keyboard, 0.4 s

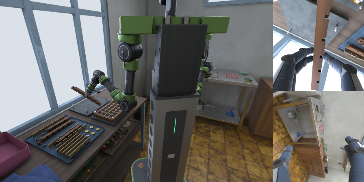R 726 414 1352, 60 28 75, 18 -96 22, 126, tips 0 -75 146, 12 74 147, -12 74 147. L -437 521 1108, -51 76 41, -28 31 -91, 18, tips 0 17 145, 12 -18 147, -12 -18 147. Base. Camera 721, 0 40 92, 100 1 0

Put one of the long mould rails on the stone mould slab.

L> d19 f32 w46 k25 e42 j2 x15
